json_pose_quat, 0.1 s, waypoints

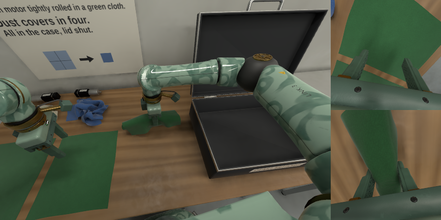R 497 -56 86, 0 0 -100, -100 9 0, 41. L 427 266 138, -2 -1 -100, -99 -16 2, 66. Base. Head -14 49. Camera 163 -19 521, 64 -16 -75, -25 -97 0
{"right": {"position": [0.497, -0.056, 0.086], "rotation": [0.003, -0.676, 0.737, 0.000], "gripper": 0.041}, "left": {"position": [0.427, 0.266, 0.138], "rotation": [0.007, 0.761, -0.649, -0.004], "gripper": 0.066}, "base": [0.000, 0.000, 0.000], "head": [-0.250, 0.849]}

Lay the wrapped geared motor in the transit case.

{"right": {"position": [0.487, -0.070, 0.126], "rotation": [0.003, -0.672, 0.741, 0.001], "gripper": 0.034}, "left": {"rotation": [0.008, 0.761, -0.649, -0.006]}, "head": [-0.247, 0.850]}
